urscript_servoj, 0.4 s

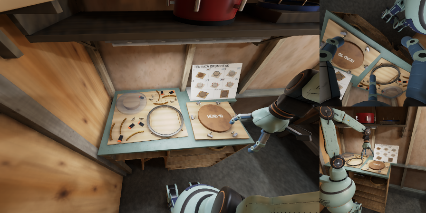R joints 43 -12 128 6 59 -139, 220 -195 285, 0 0 -100, -6 100 0, 130, tips 0 -73 147, 63 36 147, -63 36 147. Torso joints 281. Base. Head -5 50. Camera 49 204 707, 64 -6 -77, -9 -100 0
servoj([0.7430, -0.2096, 2.2276, 0.1004, 1.0270, -2.4252])
rq_move(22)
set_thumb([0.000, -0.073, 0.147])
set_index([0.063, 0.036, 0.147])
set_middle([-0.063, 0.036, 0.147])
set_torso([0.281])
set_base([0.000, 0.000, 0.0000])
set_head([-0.0876, 0.8718])

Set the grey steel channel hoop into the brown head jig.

servoj([0.4183, -0.1054, 2.2484, 0.0680, 0.8817, -2.3495])
rq_move(71)
set_thumb([0.000, -0.062, 0.147])
set_index([0.048, 0.028, 0.147])
set_middle([-0.048, 0.028, 0.147])
set_head([-0.0860, 0.8719])
